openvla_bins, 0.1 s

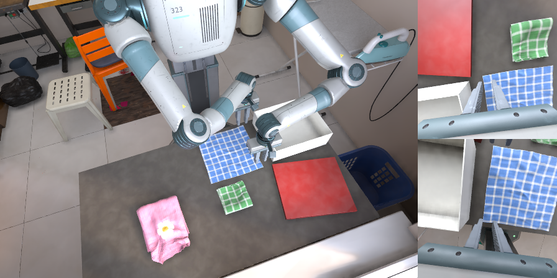R 160 -87 1201, 7 53 84, -95 29 -11, 28. L 225 88 1087, 7 53 85, -95 28 -10, 27. Base. Camera 1048, -7 -53 -85

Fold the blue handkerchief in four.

128 131 133 128 128 128 55 128 131 133 128 128 128 55 128 128 128
